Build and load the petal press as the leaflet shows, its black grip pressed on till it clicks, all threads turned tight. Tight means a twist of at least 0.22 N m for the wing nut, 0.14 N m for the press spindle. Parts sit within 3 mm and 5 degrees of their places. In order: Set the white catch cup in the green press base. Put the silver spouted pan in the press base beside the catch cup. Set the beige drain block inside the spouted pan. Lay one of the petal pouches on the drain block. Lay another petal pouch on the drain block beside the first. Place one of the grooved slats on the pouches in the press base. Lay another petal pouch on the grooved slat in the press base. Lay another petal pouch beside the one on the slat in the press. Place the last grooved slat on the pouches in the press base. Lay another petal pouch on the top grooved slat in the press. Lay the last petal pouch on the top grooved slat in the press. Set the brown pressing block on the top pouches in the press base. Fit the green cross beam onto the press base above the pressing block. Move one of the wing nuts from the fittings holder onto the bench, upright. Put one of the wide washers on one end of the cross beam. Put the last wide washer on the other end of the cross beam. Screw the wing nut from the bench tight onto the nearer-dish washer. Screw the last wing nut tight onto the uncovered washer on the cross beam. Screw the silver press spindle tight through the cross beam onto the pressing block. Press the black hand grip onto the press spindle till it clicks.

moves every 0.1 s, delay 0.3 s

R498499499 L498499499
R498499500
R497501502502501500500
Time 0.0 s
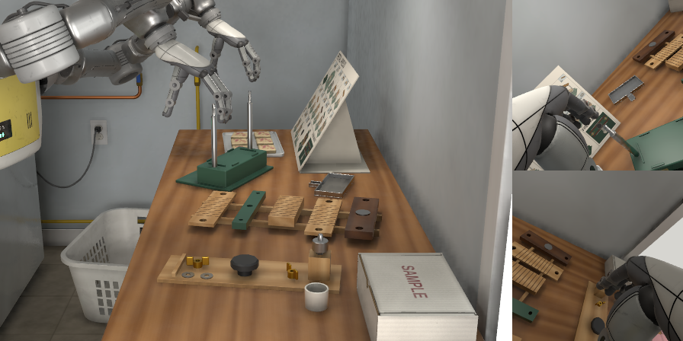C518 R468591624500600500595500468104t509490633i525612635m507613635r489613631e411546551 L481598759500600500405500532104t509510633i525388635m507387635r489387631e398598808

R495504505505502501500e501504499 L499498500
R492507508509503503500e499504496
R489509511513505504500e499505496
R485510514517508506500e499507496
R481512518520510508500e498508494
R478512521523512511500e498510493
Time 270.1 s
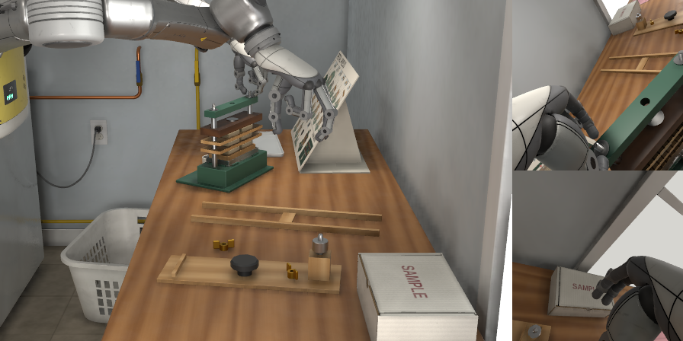C518 R516586573500600500587500450066t512510634i526592636m507592635r489544571e429530521 L493610753500600500430500571017t516472622i517425624m507452576r489456568e398530789

L499490499
L499483499
L499478499
L499476499
L498477500
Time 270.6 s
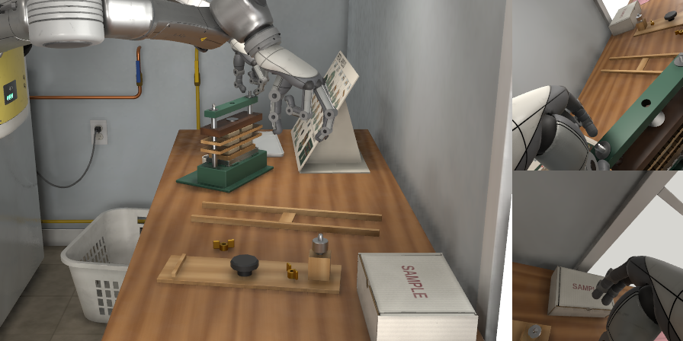C518 R516586573500600500587500450066t512510634i526592636m507592635r489544571e429530521 L493608753500600500430500571020t516474622i517424624m507453580r489456571e398529789

L499483500
L499491499
hold
hold
hold
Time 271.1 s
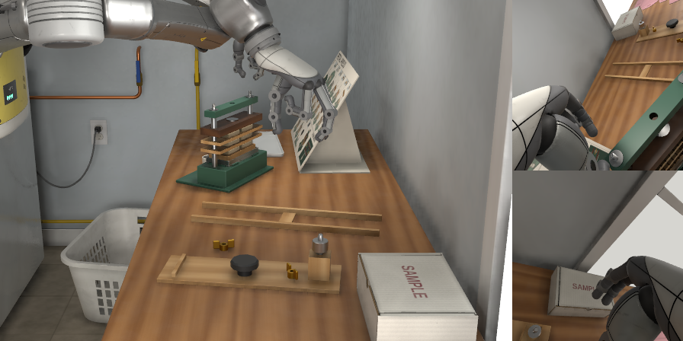C518 R516586573500600500587500450066t512510634i526592636m507592635r489544571e429530521 L493598753500600500430500571020t516474622i517424624m507453580r489456571e396525789

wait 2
Lt499502503i499496505
Lt497512510i498485511
Lt495525511i499473510
Lt495529506i501472504
Lt496522501i501484501
Li501492499
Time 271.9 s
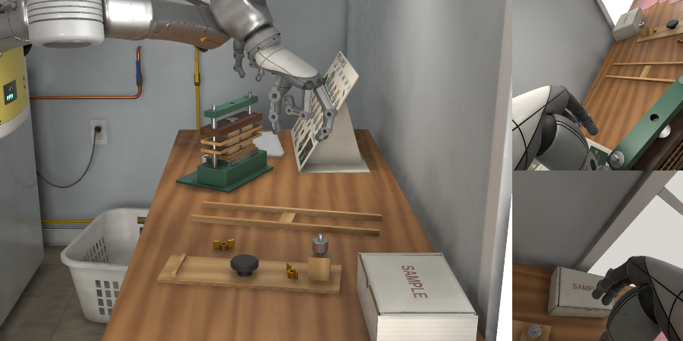C518 R516586573500600500587500450066t512510634i526592636m507592635r489544571e429530521 L493598753500600500430500571033t514482630i515412633m507453580r489456571e396525789

Lt499505499
hold
L499499497t501497500i500502500
L501501486500499500500t501493501i500505501
L502504471500498500500t502490500i500507500
L504507455500497500500t502490500i500506499
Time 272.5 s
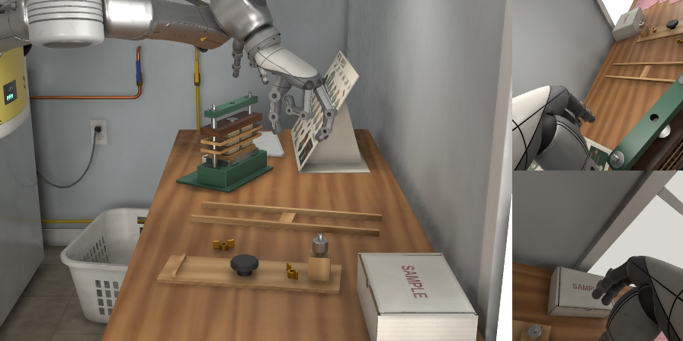C518 R516586573500600500587500450066t512510634i526592636m507592635r489544571e429530521 L493598753500600500430500571072t509510633i517389635m507453580r489456571e396525789

L505509444500497500500t502490500i500505499e527491484
L504510438500497500500t502490500i500506499
L503511438500497499500t502490500i500508499
L501513439500497499500t502490500i500510500
L499514439500497500500t502489500i500510500
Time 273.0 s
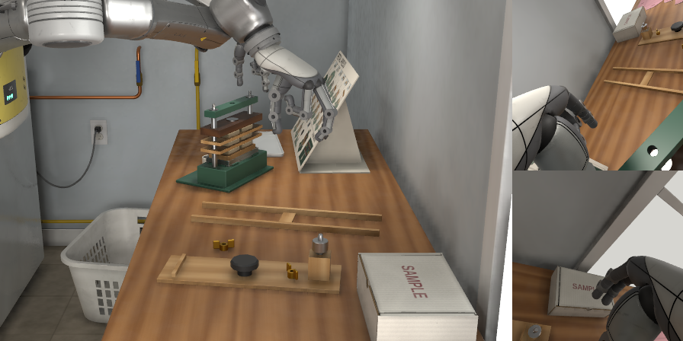C518 R516586573500600500587500450066t512510634i526592636m507592635r489544571e429530521 L495601737499600500427500569052t511496634i517401636m507453580r489456571e403523785

L498514439500498500500t502490500i500510500
L496515440500498500500t501492500i499510500
L494516440t501494500i500510500
L492517440500499499500t501494500i500505500
L491518441500499499500t500499500i500505500
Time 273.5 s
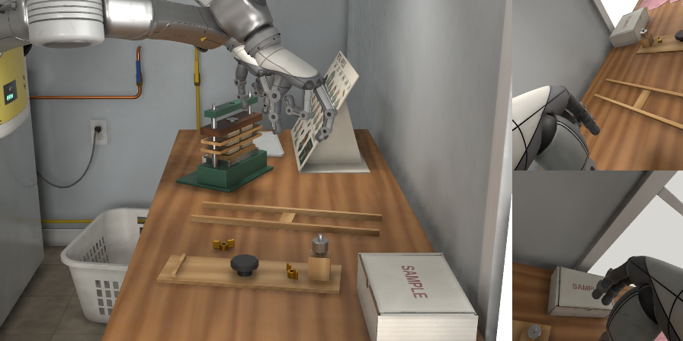C518 R516586573500600500587500450066t512510634i526592636m507592635r489544571e429530521 L496609703499600500424499565026t514478634i517418635m507453580r489456571e424513766

L489518442t500498500i500504500
L489518444499499500500i500503500e526495438
L488519445t500501500i500501500e522507449
L488521447500499499500t500498500e521515456
L487521445500499499500t501491498i501510497m500500499r500500499e520520458
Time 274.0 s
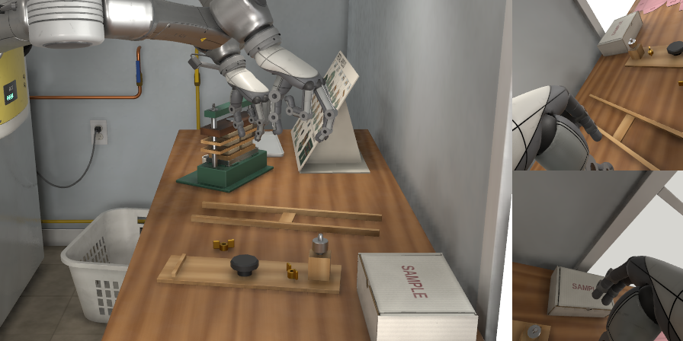C518 R516586573500600500587500450066t512510634i526592636m507592635r489544571e429530521 L492618672500600500423500563016t515473634i517427635m507453580r489456571e440503732

L487521444t500500501i500501500m500500501r501500500e519524461
L486521443t499500500i499500500e517529465
L486522443t499503501i499496501r500500501e516533465
L486523445499499499500e514535464
L488524448
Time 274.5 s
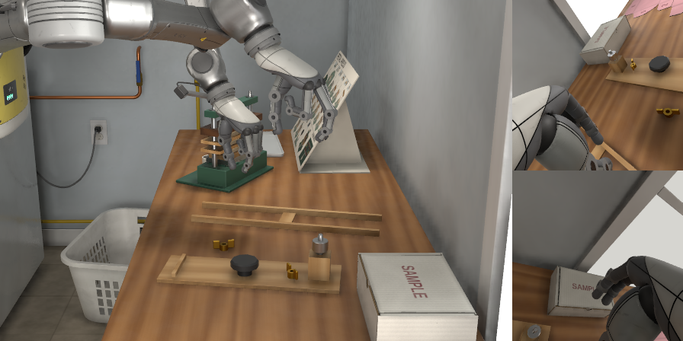C518 R516586573500600500587500450066t512510634i526592636m507592635r489544571e429530521 L487629644499600501421499562011t515470634i517431635m507453580r489456571e449511709

L489526453
L492525468i500499500
L496522484
L499513496
hold
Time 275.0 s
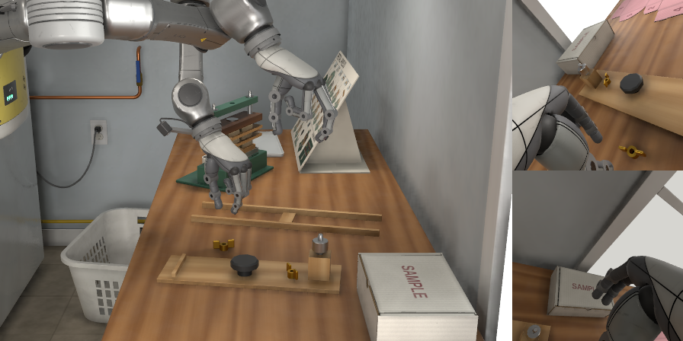C518 R516586573500600500587500450066t512510634i526592636m507592635r489544571e429530521 L481643618500600501421499561014t515471634i516429635m507453581r489456571e453526690

hold
hold
hold
hold
L499500502
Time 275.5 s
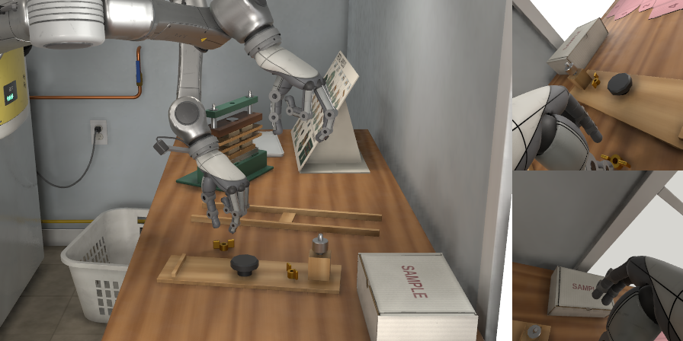C518 R516586573500600500587500450066t512510634i526592636m507592635r489544571e429530521 L481647616500600500421500561014t515471634i517428635m507453581r489456572e454531690

L500500503
hold
hold
hold
L498505502500498500500
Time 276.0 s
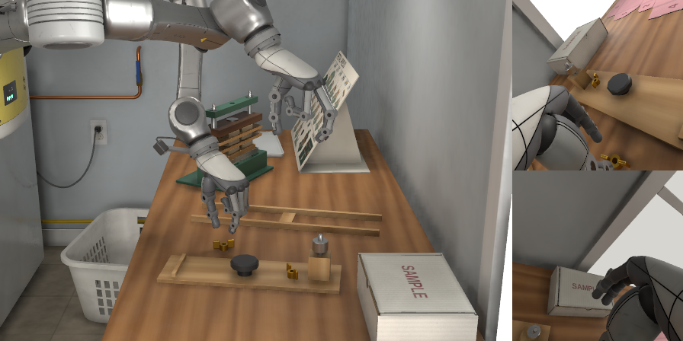C518 R516586573500600500587500450066t512510634i526592636m507592635r489544571e429530521 L481648616500600500421500561014t515471634i517428635m507453581r489456572e454531691

L497511502500496500500
L497518502e504523502
L498520501e505529505
L499518501e504525504
L500511501e502515500
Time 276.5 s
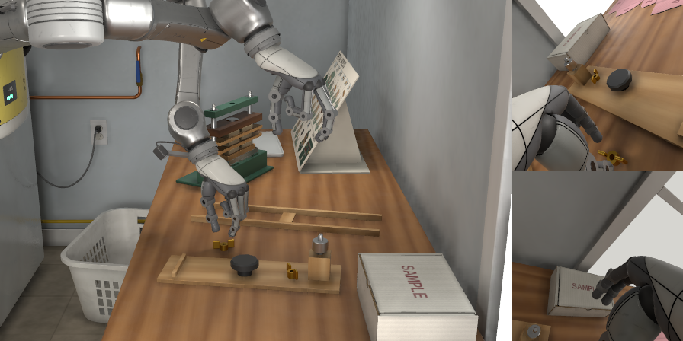C518 R516586573500600500587500450066t512510634i526592636m507592635r489544571e429530521 L480652616500600500419500558014t515471634i517428635m507453581r489456572e455535690

L499505501
L498501501
hold
hold
Lt501498500
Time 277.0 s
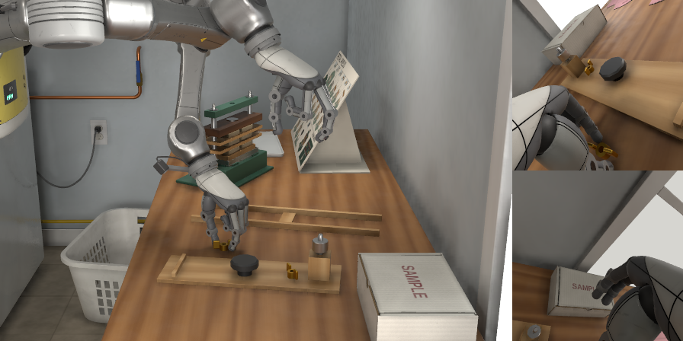C518 R516586573500600500587500450066t512510634i526592636m507592635r489544571e429530521 L480658617500600500419500558014t515471634i517428635m507453581r489456572e456542691

Lt501495500i500504500
Lt501495500
Lt501495500i500504500
Lt501496500i500504500
Lt501496500i500504500
Lt500499500i500501500
Lt501495498i501505498m500500499r500500499
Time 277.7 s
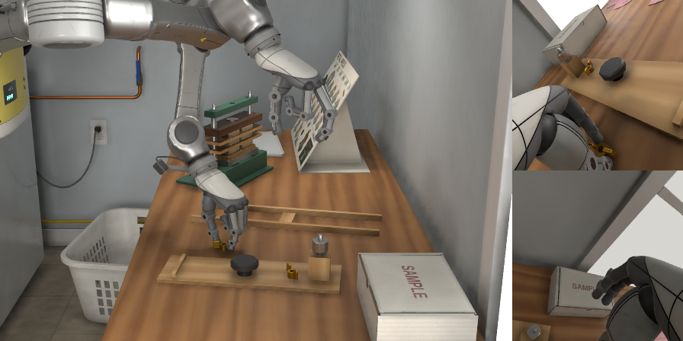C518 R516586573500600500587500450066t512510634i526592636m507592635r489544571e429530521 L480658617500600500419500558006t516465634i517432635m507453581r489456572e456542692

Lt501489496i502510496m500500496r500500497
Lt501486495i502513495
L499498500t501487496i502512496m500500496r500500497
L499493500t501490497i501510497m500500497r500500497
L499487502500499500500t500494499i500506499m500500497r500500497
L501479509500498500500t500496499i500504499m500500497r500500497
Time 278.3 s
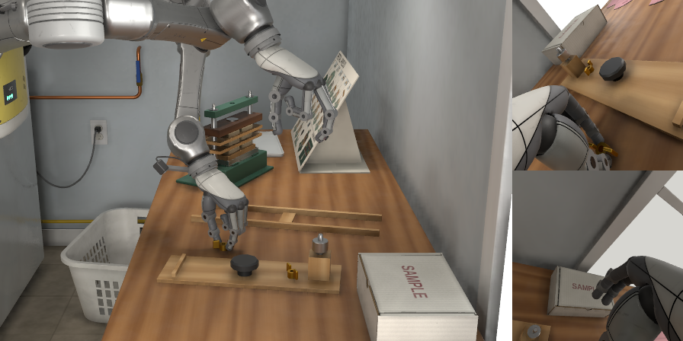C518 R516586573500600500587500450066t512510634i526592636m507592635r489544571e429530521 L480658617500600500419500558003t516463634i517434635m507453577r489456569e456542691

L502474518500497500500t500495499m500500497r500499497
L506470534500494500500t500495499m500500497e499480535
L508471549500491500500t500495499m500499498r500499498e498484551
L508473558500488500500t500493498i501506498m500499498r500499499e495486557
L508474560500487500500t500492497i501508498m500499498r500499498e491486557
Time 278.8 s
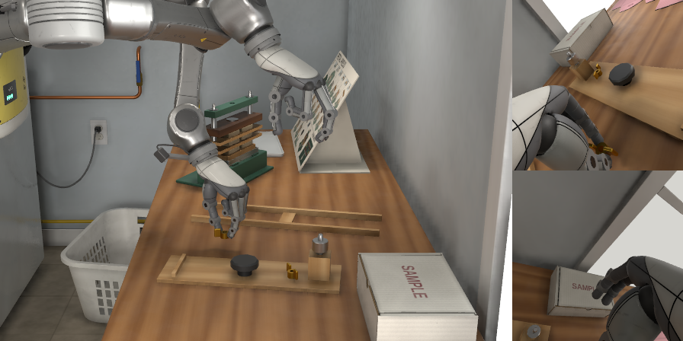C518 R516587573500600500587500450066t512510634i526592636m507592635r489544571e429530521 L481650619500600500417500556004t516464634i517433635m507453573r489456564e456535695

L506475560500485500500t500490497i501509498r500499498e488488555
L506475559500484500500t501489497i502511497m500500498e485493556
L505475559501483501500t500489496i502512496e482491552
L504476561501482501500t500488496i502513496e479491550
L504476560501481500500t501487496i502514496e477491546
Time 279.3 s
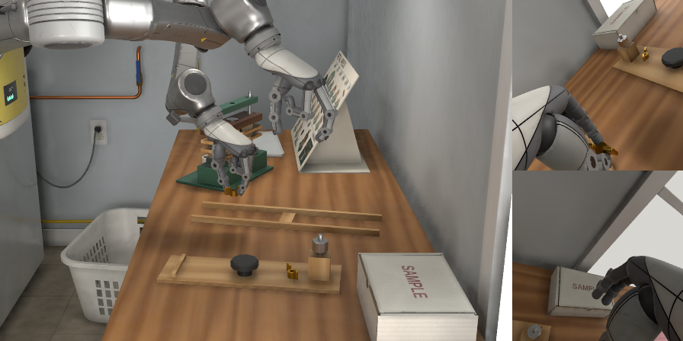C518 R516586573500600500587500450066t512510634i526592636m507592635r489544571e429530521 L485637647500600499408501538004t516463634i517433635m507452569r489454561e452527723

L504477561501481500500t500487496i502513496e475488541
L504476561501481500500t500487496e472491541
L504475560500480500500t500487496e471494538
L503476560500480500500t500488496e470490534
L504476560501481500500t500488496e471486526
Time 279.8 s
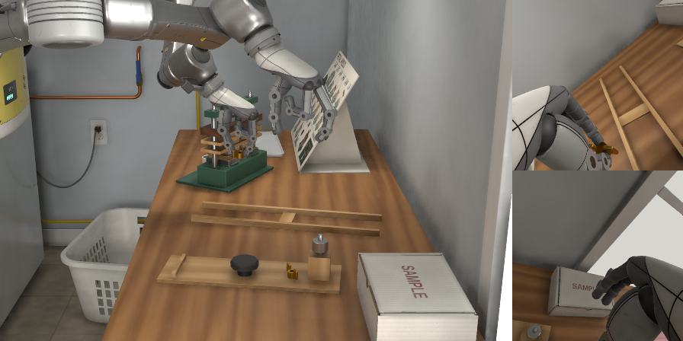C518 R516586573500600500587500450066t512510634i526592636m507592635r489544571e429530521 L488625677500600500400500507003t516462634i517434635m507452568r489454561e441522749

L504476560501481500500t500488496e470489526
L504476560501480501500t500488496e470497527
L504475560501480500500t500488496e471498524
L504476561501480500500t500488496e473495519
L505476561501480500500t500488496e475493515
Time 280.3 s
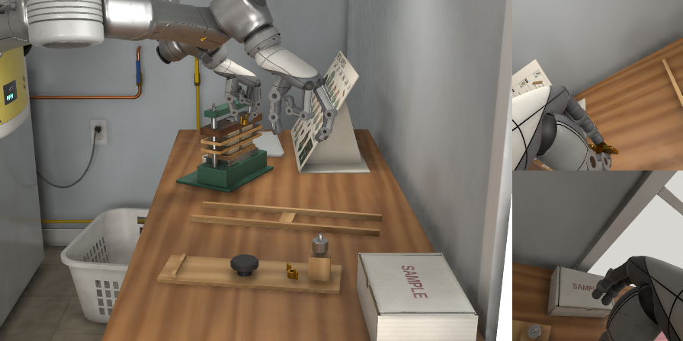C518 R516586573500600500587500450066t512510634i526592636m507592635r489544571e429530521 L490613708500600499403500474003t516462634i517434635m507452568r489454561e424517768

L505478560501480500500t500488496e479494511
L504482556501481500500t500488496i502514495e483497509
L503488549501484500500t500488496e489499506
L502500533501489500500t500488496
L501510516t500487496i502513496
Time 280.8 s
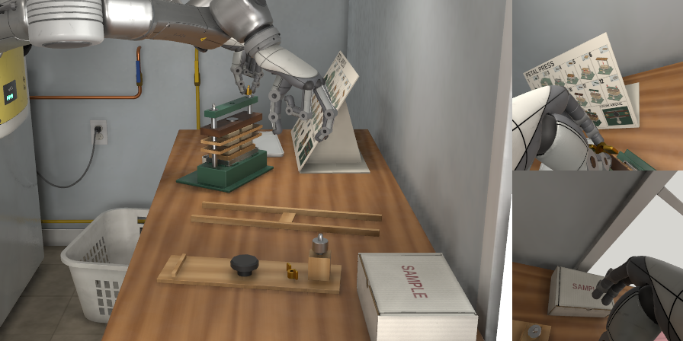C518 R516586573500600500587500450066t512510634i526592636m507592635r489544571e429530521 L493600741500600499420499440003t516462634i517434635m507452568r489454561e406514780

L501510504t500487496
Lt500487496
L499499499t500487496
Lt500487496
Lt500488496
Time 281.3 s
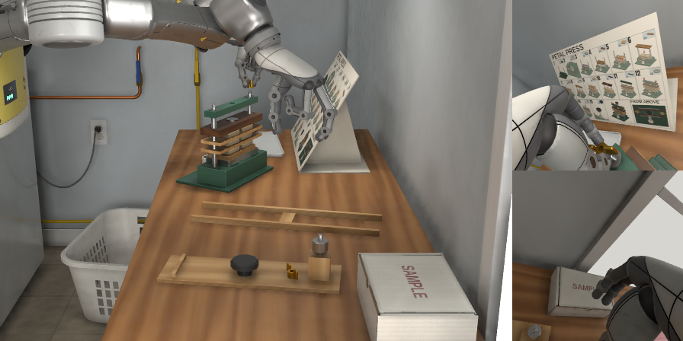C518 R516586573500600500587500450066t512510634i526592636m507592635r489544571e429530521 L494602753500600500429499430003t516463634i517434635m507452568r489454561e405516781

Lt500488496
L499499499t500488496
L499499498t500488496
Lt500488496
Lt500488496
Lt500488496
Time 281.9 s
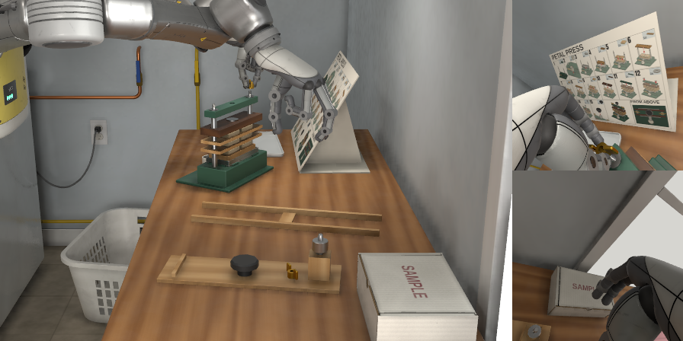C518 R516586573500600500587500450066t512510634i526592636m507592635r489544571e429530521 L494602753500600500429500430003t516463634i517434635m507452568r489454561e405516781

Lt499488496
Lt499488496
L498501499t499488496
L497502499t499488496
Lt499488496
Lt499488496
Lt499488496
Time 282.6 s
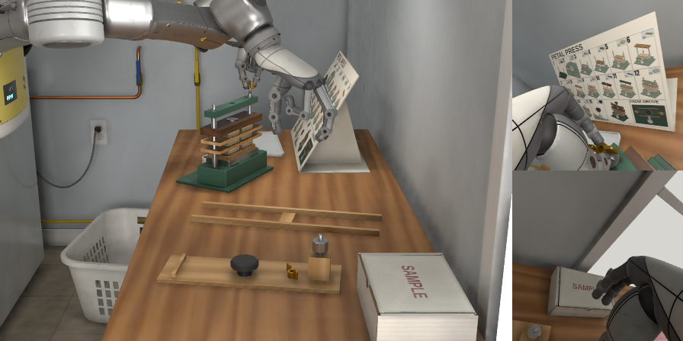C518 R516586573500600500587500450066t512510634i526592636m507592635r489544571e429530521 L493603753500600500429500430003t516463634i517434635m507452568r489454561e405516781

Lt499488496
L499499499t499488496
L500500499t499488496
L500502499t499488496
L499504499t499488496
L498505499t499488496
L498505500t499488496
L499505500t499488496
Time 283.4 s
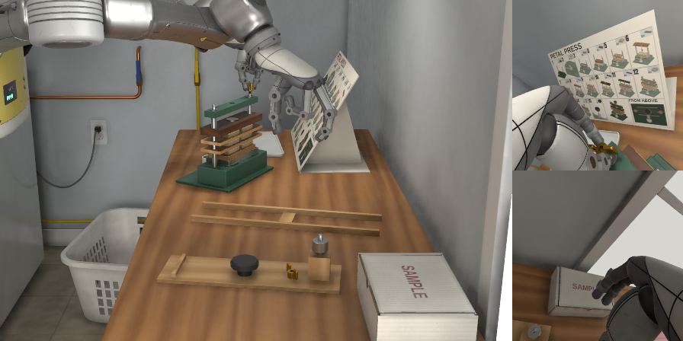C518 R516586573500600500587500450066t512510634i526592636m507592635r489544571e429530521 L493604752500600500429500430003t516463634i517434635m507452568r489454561e406517781

L499505500t499488496
Lt499488496
L499499499t499488496
Lt499488496
Lt499488496
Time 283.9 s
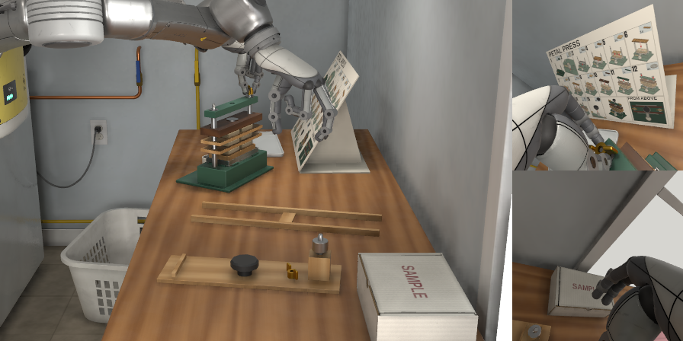C518 R516586573500600500587500450066t512510634i526592636m507592635r489544571e429530521 L493606753500600500429500430003t516463634i517435635m507452568r489454561e407518781

Lt499488496
Lt499488496
Lt499488496i502514495
Lt499488496
L499500499500513500500t499488496
L499500499500532500500t499488496
L499499499499546500500t499488497
L498499500499550500500t499488497
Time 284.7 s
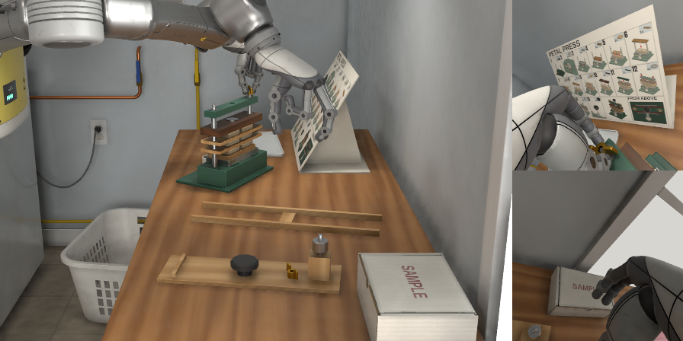C518 R516586573500600500587500450066t512510634i526592636m507592635r489544571e429530521 L493606753500600500425500434003t516463634i517435635m507452568r489454561e405518782

L498500500499550500500t499488497
L498500499499549499500t499488496
L499499499499536499500t499489496
L500499499499517499500t499489496
Lt499488496
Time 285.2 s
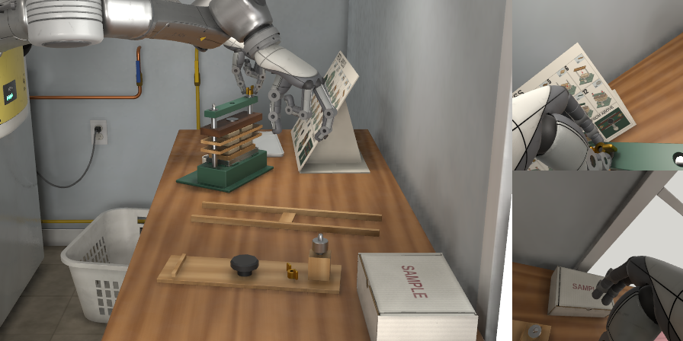C518 R516586573500600500587500450066t512510634i526592636m507592635r489544571e429530521 L493606753499600500401499512003t516462634i517435635m507452568r489454561e393520788

Lt499487496i502513496
Lt499488496i502511496e505497497
L498498500t499495499i501505499
L498497500t500501500i500500499
L497496500i500500499e500503501
